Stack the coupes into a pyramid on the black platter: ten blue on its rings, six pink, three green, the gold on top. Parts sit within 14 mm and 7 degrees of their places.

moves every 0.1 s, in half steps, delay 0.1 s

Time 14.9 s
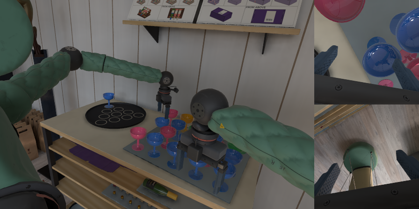C521 R535597356500600500572500431110e603560253 L517621517500600500533500406108e394541492

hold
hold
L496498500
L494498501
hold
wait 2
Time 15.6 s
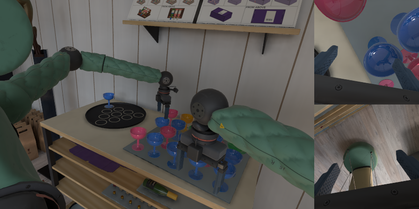C521 R535597356500600500572500431110e603560253 L517621517500600500533500406108e394542492

L498496488500514500500
L498496476500528500500
L498498471500536500500
L497498474500536500500
L495498475500538500500e512506500
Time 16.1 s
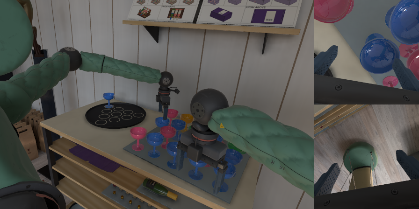C521 R535597356500600500572500431110e603560253 L517621513500600500514500401108e393543492

L495496475500538500500e513504499
L497496474500534500500e509506500
L497498474500530500500e512510500
L498496483500518500500
hold
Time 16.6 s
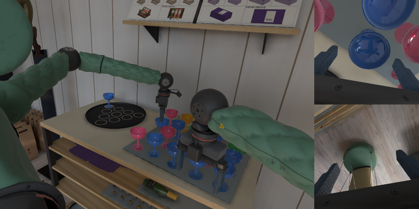C521 R535597356500600500572500431110e603560253 L517621506500600500483500401108e392542492

hold
hold
L497510499500500500496
L499524498
L499536498499500498496
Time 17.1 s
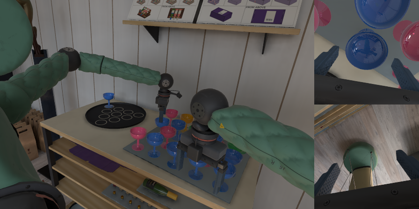C521 R535597356500600500572500431110e603560253 L517624506500600500482500402104e392544493

L497538499
L497530499500500500496e519516501
L497518499
L499504498500500500496
hold
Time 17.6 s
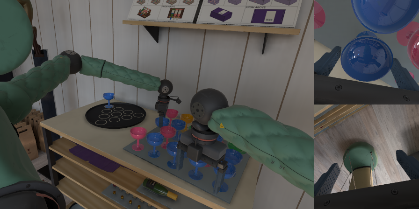C521 R535597356500600500572500431110e603560253 L517631506500600500482500402091e393546493

L497498499502500499496
L497498499
L497498499500500500496
L497496499
L497494499500500500496
